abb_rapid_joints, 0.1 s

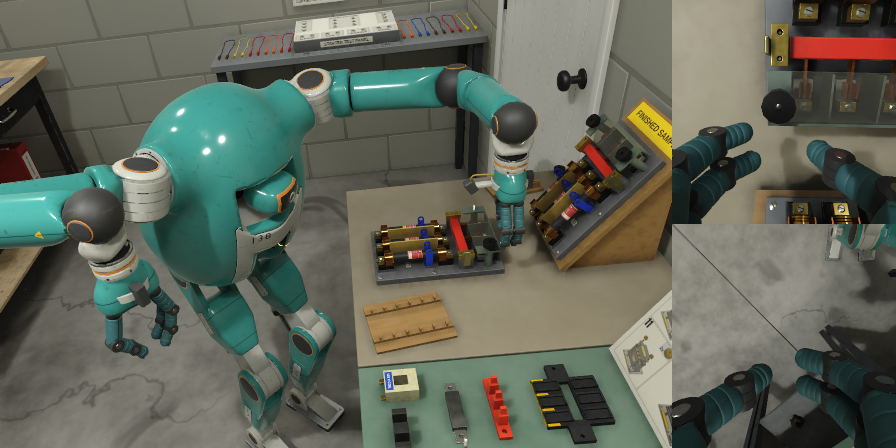R joints 105 121 -66 126 116 -95 -60, 330 -406 173, 0 0 -100, -5 100 0, 17, tips 0 -17 145, 12 16 146, -12 16 147. L joints 102 59 -61 81 90 -100 -4, 584 218 93, 0 1 -100, -66 75 0, 37, tips 0 26 145, 12 -31 147, -12 -25 146. Torso joints 410. Base. Camera 965 -594 772, -59 56 -59, 74 67 -11
T_ROB_R: MoveAbsJ [105.1,120.9,-65.5,125.5,115.6,-95.0,-60.4], vmax, fine, tool0;
T_ROB_R: g_MoveTo 16.6;
T_ROB_R: Set_thumb [0.0,-17.5,145.3];
T_ROB_R: Set_index [11.5,16.4,145.9];
T_ROB_R: Set_middle [-11.5,16.1,147.1];
T_ROB_L: MoveAbsJ [102.4,59.2,-61.4,81.0,90.3,-99.5,-4.0], vmax, fine, tool0;
T_ROB_L: g_MoveTo 36.6;
T_ROB_L: Set_thumb [0.0,25.8,145.3];
T_ROB_L: Set_index [11.5,-31.2,147.4];
T_ROB_L: Set_middle [-11.5,-24.7,146.4];
Set_torso [409.5];
Set_base [0.0,0.0,0.0];

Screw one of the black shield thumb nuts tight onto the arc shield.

T_ROB_R: MoveAbsJ [105.1,121.0,-65.5,125.6,115.6,-95.0,-60.5], vmax, fine, tool0;
T_ROB_R: g_MoveTo 16.4;
T_ROB_R: Set_thumb [0.0,-16.9,145.2];
T_ROB_R: Set_index [11.5,15.7,145.9];
T_ROB_R: Set_middle [-11.5,15.6,146.8];
T_ROB_L: MoveAbsJ [102.6,58.9,-60.6,80.2,91.6,-100.6,7.3], vmax, fine, tool0;
T_ROB_L: g_MoveTo 34.5;
T_ROB_L: Set_thumb [0.0,25.9,145.3];
T_ROB_L: Set_index [11.5,-25.2,146.4];
T_ROB_L: Set_middle [-11.5,-24.0,146.4];
Set_base [0.1,0.3,0.0];
